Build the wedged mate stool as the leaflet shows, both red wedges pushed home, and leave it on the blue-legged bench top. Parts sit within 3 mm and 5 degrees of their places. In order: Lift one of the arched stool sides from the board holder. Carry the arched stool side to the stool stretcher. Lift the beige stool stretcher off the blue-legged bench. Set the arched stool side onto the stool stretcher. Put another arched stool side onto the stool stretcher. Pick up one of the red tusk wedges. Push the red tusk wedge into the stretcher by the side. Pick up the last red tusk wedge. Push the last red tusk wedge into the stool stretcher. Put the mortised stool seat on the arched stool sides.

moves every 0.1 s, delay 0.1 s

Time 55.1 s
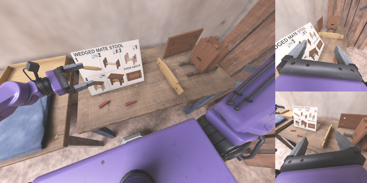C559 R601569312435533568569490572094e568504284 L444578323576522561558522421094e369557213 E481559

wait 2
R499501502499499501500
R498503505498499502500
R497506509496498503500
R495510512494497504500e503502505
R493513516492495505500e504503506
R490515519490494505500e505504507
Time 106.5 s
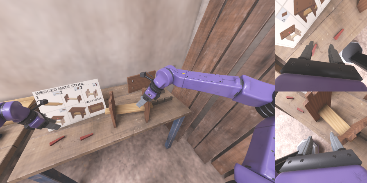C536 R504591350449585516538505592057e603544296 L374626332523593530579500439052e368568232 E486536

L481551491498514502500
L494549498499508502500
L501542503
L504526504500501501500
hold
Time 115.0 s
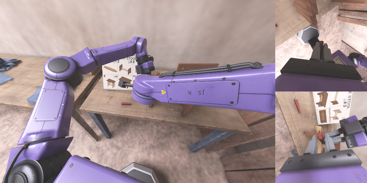C546 R508583341503566575499425566012e572515257 L517588347528583452562446443014e437546320 E516546

L500500500500500500536
hold
hold
hold
hold
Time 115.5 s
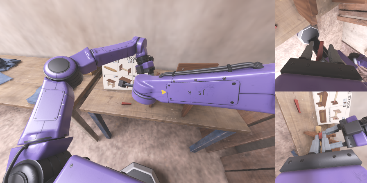C546 R508582341503566575499425566011e572515257 L517588347528583452562446443050e437546320 E516546

hold
L496488507
L492476513500502499500
L488470515501506495500
L488474510503511490500
L489483505504514487500
L491489500504515486500
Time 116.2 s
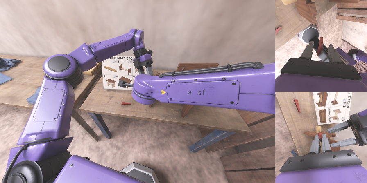C546 R508582341503566575499425566011e572515257 L513578351530582452553443437050e437544319 E516546

L492494498503515486500
R503500499499500501500 L493496497503516486500
R515496498497498503500 L492496497503516486500
R529492496493496505500 L492495497504516486500
R545487494490493507500 L493495496504515486500
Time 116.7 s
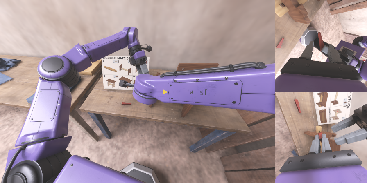C546 R511582340501568574500426568011e579515256 L510576350535578448524439425050e432546319 E516546

R554486492488492508500 L494495496504515486500
R559485492487491509500 L494495496503515487500
R560485493486492509500 L493495497503515487500
R560486494486492509500 L493496497503513489500
R560485495487493509500 L494497498502510491500
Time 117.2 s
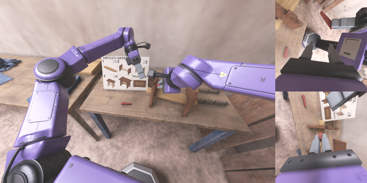C546 R534575337484579559499440580011e606526247 L507573349539573444493441419050e428547319 E516546

R560487495487493510500 L496498498501506495500
R561487496487494510500
R562489498487496511500
R562490500487497511500
R562493503488500512500 L500500500500500500500
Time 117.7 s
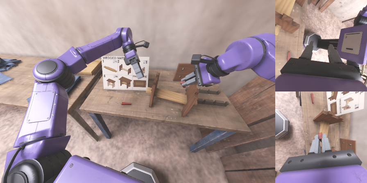C546 R561570336466584542500456590011e619538239 L505573348539571442484443419050e428548319 E516546

R561496507489502512500
R560502512489505513500
R557510516489507514500
R551521519490508516500
R544530521491509517500
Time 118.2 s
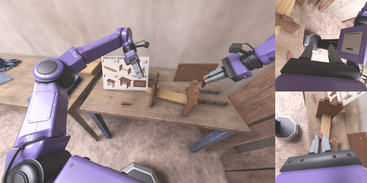C546 R585570339453583530510471595011e621543241 L505573348539572442484443419050e428548319 E516546

R536539521492509518500
R529545522492509519500 L500500500
R522550522493508519500
R515553521493507519500
R504552519495506515500
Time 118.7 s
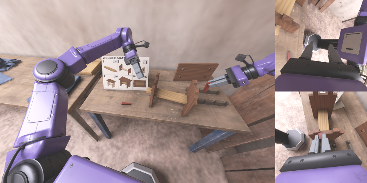C546 R600586348435571527528490595011e622554251 L505573348539572442484443419050e428548319 E516546

R494548516497505510500
R485539513499503505500
R482530509
R486518505
hold
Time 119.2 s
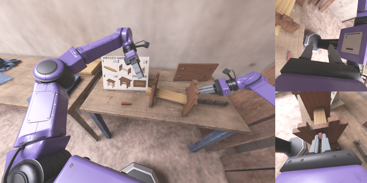C546 R598607355426561528535499594011e620565258 L505573348539572442484443419050e428548319 E516546

hold
hold
hold
E498499
E482497
E452493
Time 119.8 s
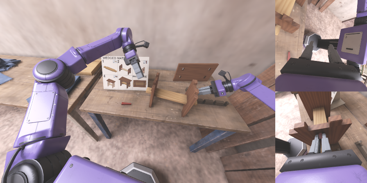C546 R596608356426561528534499594011e620565259 L505573348539571442484443419050e427548319 E516546

E418489
E395486
E392485
E411488
E444492
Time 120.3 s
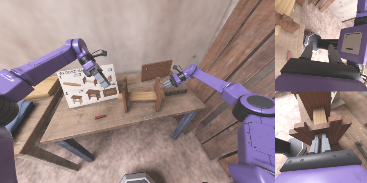C542 R530609385422561491488499599011e595567309 L452574337561571466522443421050e396549276 E489542

hold
hold
hold
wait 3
R500503499
R499507499
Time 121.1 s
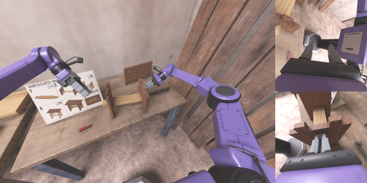C541 R515610387423561484479499598011e587567318 L442574332564571472530443423050e392549266 E484541

R499511499
R500513499
R500516500500500501500
R500518500500500502500e498506502
R500519500499500502500
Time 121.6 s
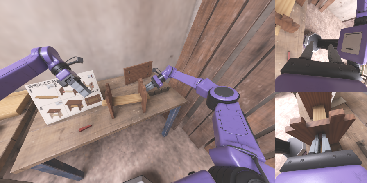C541 R515615387422561484479499598011e587570318 L442574332564571472530443423050e392549266 E484541

R500518500499500502500
R500515500
R499511500
R500507499
hold
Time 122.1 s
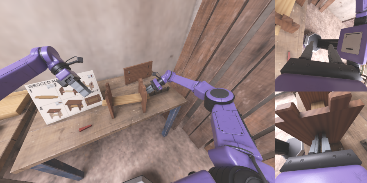C541 R514622387421559483479499598011e586572319 L442574332564572472530443423050e392549266 E484541

hold
R500500500
hold
R500500500500500500531
hold
hold
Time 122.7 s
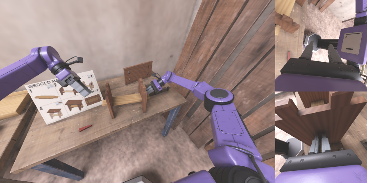C541 R514622387421559483479499598040e586572319 L442574332564571472530443423050e392549266 E484541

hold
R502498500 L500500500501501499500
R512489502 L498499498504504497500
R524478502500500499500 L497497496508507495500
R531471491500501494500 L495495493512511492500
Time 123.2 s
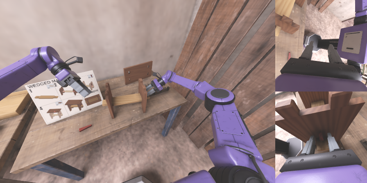C541 R517621387421559483479499598042e587572319 L441574332565571472527445421050e391549265 E484541

R531469474500501489500 L495494492514513490500
R524472456500502484500 L494493491515514489500
R518476444499503481503 L493494491516515489500
R509482437499503481500 L493494491516515490500
R501486434498502482500 L493494491516515490500
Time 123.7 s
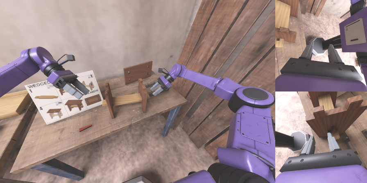C541 R528608370435575486483504599045e605560305 L438571328570566474500464407050e386552261 E484541

R489494435497500487500 L494494491515514489500
R477502439497499492500 L494493492515514489500
R465512445 L494494492515514489500
R458519452 L493494492515514490500
R456525455499500497503 L494495492513513491500
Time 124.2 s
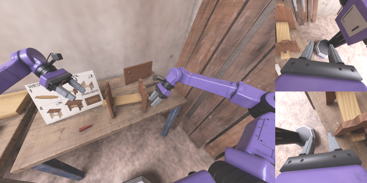C541 R518609345445582485484508598045e611559298 L436569324575561474475489404050e383554258 E484541

R456528456500501494500 L495496494510510493500
R458530456502502489500 L497498497506506495500
R459531456503503486500 L499499498503503498500
R461531456504504483500
R463532455504505482500
